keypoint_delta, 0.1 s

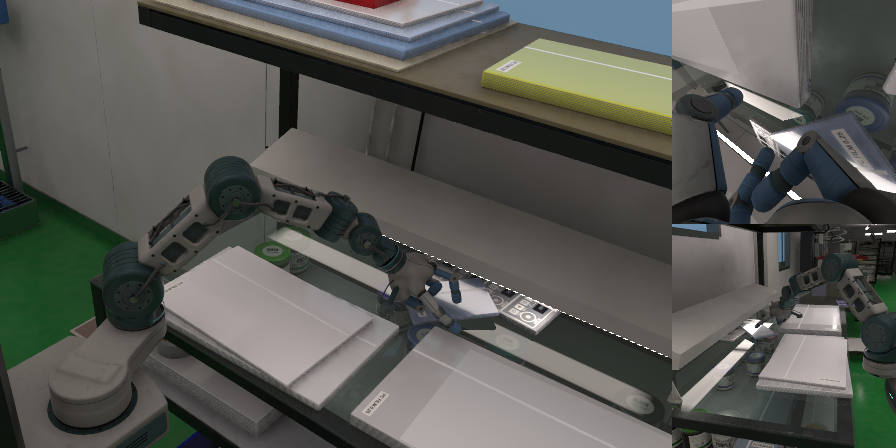R 289 908 1205, 73 69 3, -14 10 98, 160, tips 0 -77 157, -24 0 98, 0 107 151, -31 0 158. Camera 1806, 3 51 86, 100 -6 0

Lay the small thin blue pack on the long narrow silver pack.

R494498458502474482510513477t500500500i500500500m500500501r499500501
